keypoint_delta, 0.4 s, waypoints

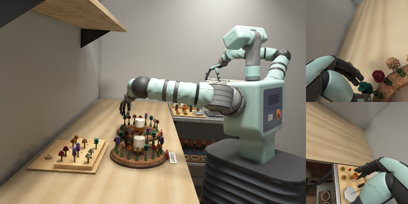R 405 144 1625, 0 100 0, -72 0 70, 81, tips 13 -10 103, 18 89 104, 3 90 105. L -134 357 1370, -1 100 3, 65 3 -76, 25, tips 13 -21 105, 20 -58 105, 5 -58 105. Base. Camera 454, 1 20 98, 100 -7 0

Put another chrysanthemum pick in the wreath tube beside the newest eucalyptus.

R500500499500500501500499501 L490472440502501497496500504t500502500i500498500m500498500 B500500500
